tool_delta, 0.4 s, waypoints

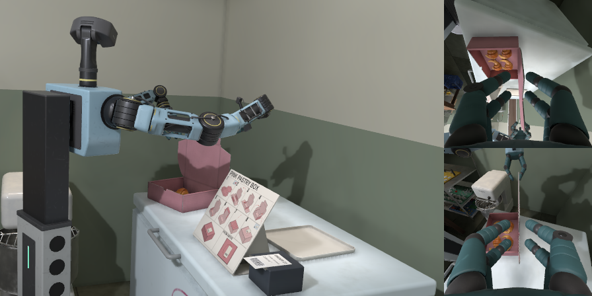R 42 273 2023, -57 55 61, 74 2 68, 23, tips 19 -19 131, 19 19 131, -19 19 131, -19 -19 131. L -203 349 2275, 40 82 -40, 74 -4 67, 23, tips 19 20 131, 19 -19 131, -19 -19 131, -19 19 131. Base. Camera 612, 1 17 99, 100 -6 0

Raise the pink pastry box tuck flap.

R508505581501499502499t500500500i500500500m500500500r500500500 L500501500500500500501t500500500i500500500m500500500r500500500 B500500500
